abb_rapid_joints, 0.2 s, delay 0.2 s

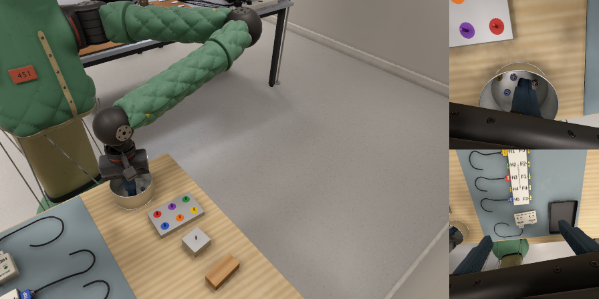R joints 127 61 -107 109 -69 99 -133, 684 -362 1107, 0 0 -100, 0 -100 0, 110. L joints 97 31 -100 119 87 -78 58, 638 -11 833, 8 -5 -100, -50 -87 0, 0. Torso joints 515. Camera 1161 -207 1461, -51 53 -68, 71 70 2
T_ROB_R: MoveAbsJ [126.7,60.7,-107.2,108.9,-68.9,98.5,-132.7], vmax, fine, tool0;
T_ROB_R: g_MoveTo 110.0;
T_ROB_L: MoveAbsJ [97.5,31.3,-100.3,119.0,87.4,-78.3,57.9], vmax, fine, tool0;
T_ROB_L: g_MoveTo 0.0;
Set_torso [514.7];

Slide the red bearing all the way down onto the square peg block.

T_ROB_R: MoveAbsJ [126.9,60.6,-107.1,108.8,-68.7,98.7,-132.7], vmax, fine, tool0;
T_ROB_L: MoveAbsJ [96.7,31.0,-101.0,118.6,86.3,-77.8,57.9], vmax, fine, tool0;
T_ROB_L: g_MoveTo 17.0;
Set_torso [512.0];
